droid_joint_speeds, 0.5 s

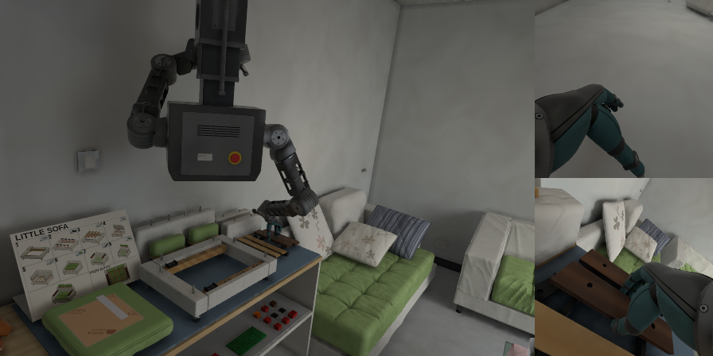R joints -6 33 -19 85 -9 -63 87, 423 -433 56, -1 0 -100, 55 -84 -1, 45, tips 15 17 124, 24 77 126, 6 77 125, -10 42 57. L joints 133 -8 -84 68 57 -89 19, 529 -138 911, 67 51 -54, -71 65 -27, 96, tips 15 12 123, 21 -106 124, 4 -106 125, -13 -107 122. Torso joints 584. Base. Camera -1275 223 864, 91 -32 -25, -31 -95 9

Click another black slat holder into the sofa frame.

[0.20, 0.06, 0.07, -0.27, 0.18, 0.15, -0.20, 0.69, 0.002, 0.019, -0.005, 0.000, -0.007, -0.001, -0.001, -0.006, -0.002, 0.000, 0.002, -0.002, 0.00, 0.00, 0.00, 0.00, 0.00, 0.00, 0.00, 0.00, 0.000, 0.000, 0.000, 0.000, 0.000, 0.000, 0.000, 0.000, 0.000, 0.000, 0.000, 0.000, 0.000, 0.000, 0.000, 0.000]
